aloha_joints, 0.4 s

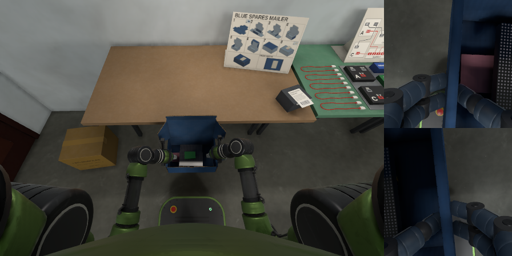R joints -6 -19 122 39 -89 97, 375 -125 742, 17 0 -99, 0 -100 0, 4, tips 0 -11 145, 12 9 147, -12 10 146. L joints -5 -23 124 39 -82 90, 374 129 741, 29 0 -96, 0 -100 1, 4, tips 0 13 145, 12 -8 146, -12 -7 146. Torso joints 546. Base. Head 0 60. Camera 98 0 1535, 50 0 -87, 0 -100 0
[-0.089, -0.409, 2.165, 0.682, -1.428, 1.570, 0.03, 0.000, 0.013, 0.145, 0.012, -0.008, 0.146, -0.012, -0.007, 0.146, -0.101, -0.324, 2.129, 0.674, -1.560, 1.689, 0.03, 0.000, -0.011, 0.145, 0.012, 0.009, 0.147, -0.012, 0.010, 0.146, 0.546, 0.000, 0.000, 0.000, -0.001, 1.049]

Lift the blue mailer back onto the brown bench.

[-0.088, -0.411, 2.184, 0.681, -1.440, 1.579, 0.00, 0.000, -0.007, 0.135, 0.012, 0.010, 0.137, -0.012, 0.009, 0.138, -0.101, -0.326, 2.147, 0.674, -1.571, 1.698, 0.00, 0.000, 0.008, 0.136, 0.012, -0.011, 0.136, -0.012, -0.008, 0.137, 0.589, 0.000, 0.000, 0.000, -0.002, 1.049]
